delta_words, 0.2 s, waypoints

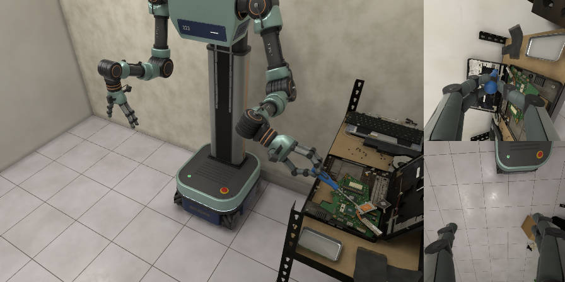R -414 752 1146, 0 100 0, 86 0 -51, 126, tips 0 -75 146, 12 74 147, -12 74 147. L 282 632 667, 77 37 -51, -37 92 11, 9, tips 0 11 144, 12 -15 146, -12 -16 146. Camera 1537, -2 61 79, 100 2 0

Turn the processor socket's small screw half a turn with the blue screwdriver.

R right 0 tipaway 0 L right 15 up 10 away 1 tipaway 22 cw 10 tipright 4 close 9t500479489i500521490m500522490
